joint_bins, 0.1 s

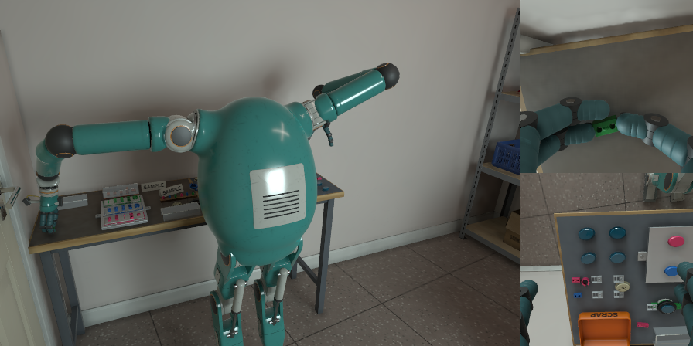R joints 72 127 -70 137 105 -69 -62, 251 -422 221, 0 -1 -100, 0 100 -1, 126, tips 0 -75 146, 12 74 147, -12 74 147. L joints 6 93 -31 78 -87 54 -21, 287 685 8, 0 13 -99, 98 -21 -3, 11, tips 0 17 129, 12 -6 129, -12 -17 130. Torso joints 470. Base. Camera -1089 453 722, 85 -37 -38, -40 -92 1

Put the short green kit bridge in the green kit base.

128 128 128 128 128 128 128 255 128 128 128 128 128 128 128 128 128 127 130 129 129 129 128 128 15 128 128 128 128 128 128 128 128 128 128 128 128 128
